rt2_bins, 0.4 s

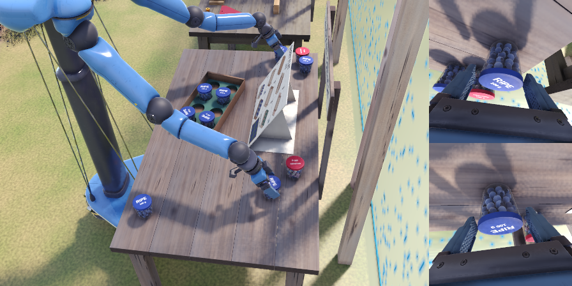R 748 -388 59, 51 13 -85, -25 97 0, 89. L 740 481 61, 52 14 -85, -26 97 0, 87. Base. Camera 777 -1404 1304, -16 69 -71, 99 15 -7

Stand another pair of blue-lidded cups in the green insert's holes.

0 128 128 128 128 128 128 91 128 128 128 128 128 128 90 128 128 128
